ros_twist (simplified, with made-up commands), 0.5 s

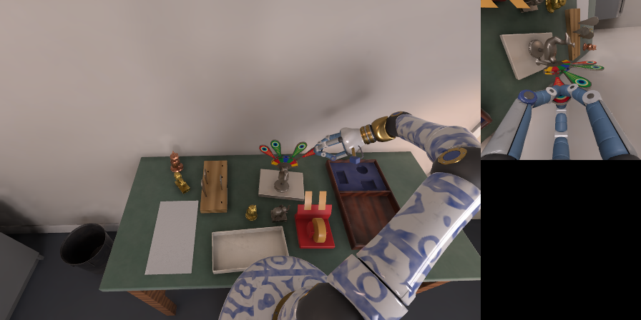R 576 -142 207, 17 77 -62, 61 41 68, 0, tips 0 -7 146, 6 2 146, -9 6 146. Base. Head -2 50. Camera 17 149 826, 64 -2 -76, -3 -100 0

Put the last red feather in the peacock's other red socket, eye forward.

twist: {linear: {x: 0.006, y: 0.010, z: -0.010}, angular: {x: 0.00, y: 0.02, z: 0.02}}
gripper: {position: 0.016}
thumb: {thumb_x: 0.000, thumb_y: 0.000, thumb_z: 0.000}
index: {index_x: 0.000, index_y: 0.000, index_z: 0.000}
middle: {middle_x: 0.000, middle_y: 0.000, middle_z: 0.000}
cmd_vel: {linear: {x: 0.000, y: 0.000}, angular: {z: 0.000}}
head: {pan: 0.00, tilt: 0.00}
